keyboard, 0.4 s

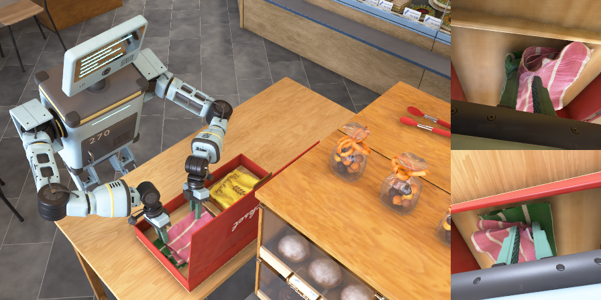R -261 1375 959, 17 96 -23, -65 28 71, 21. L -146 1376 1068, -6 92 -39, 65 -26 -72, 21. Base. Camera 1433, -1 69 72, 100 2 0

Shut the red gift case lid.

R> a3 r8 w4 q1 L> a3 r8 w3
